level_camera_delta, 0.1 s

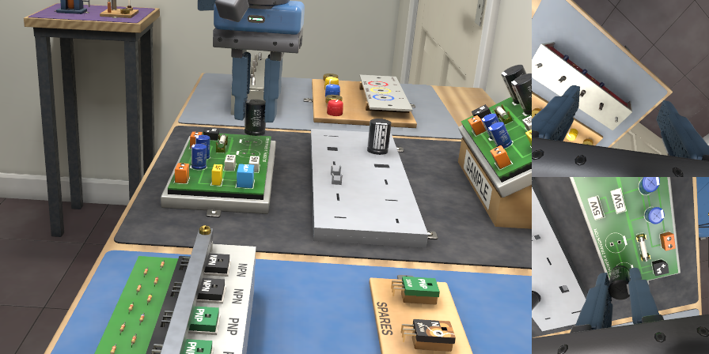R -1 236 785, 0 100 0, -99 0 14, 24. L -63 169 1089, 0 100 0, -46 0 89, 94. Base. Camera 298, 2 38 93, 100 -4 0

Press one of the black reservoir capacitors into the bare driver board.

R496502504500490500476 L500500500 B500500500
